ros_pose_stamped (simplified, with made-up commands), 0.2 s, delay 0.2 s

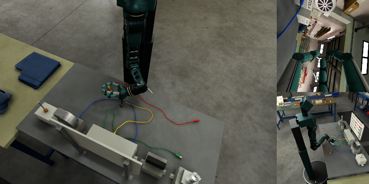R 364 -137 133, 24 -93 28, -25 22 94, 22, tips 0 -19 152, 17 10 153, -16 9 153. Base. Camera 927 137 1032, -55 -5 -83, -17 98 5
pose: {position: {x: 0.3640, y: -0.1366, z: 0.1333}, orientation: {x: 0.599, y: 0.018, z: 0.174, w: 0.782}}
gripper: {position: 0.0216}
thumb: {thumb_x: 0.0000, thumb_y: -0.0190, thumb_z: 0.1525}
index: {index_x: 0.0169, index_y: 0.0097, index_z: 0.1526}
middle: {middle_x: -0.0164, middle_y: 0.0095, middle_z: 0.1527}
base: {forward: 0.0000, left: 0.0000, turn_left: 0.000}

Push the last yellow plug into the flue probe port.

pose: {position: {x: 0.3416, y: -0.1369, z: 0.1123}, orientation: {x: 0.650, y: -0.119, z: 0.187, w: 0.727}}
gripper: {position: 0.0218}
thumb: {thumb_x: 0.0000, thumb_y: -0.0182, thumb_z: 0.1525}
index: {index_x: 0.0166, index_y: 0.0098, index_z: 0.1526}
middle: {middle_x: -0.0163, middle_y: 0.0092, middle_z: 0.1526}
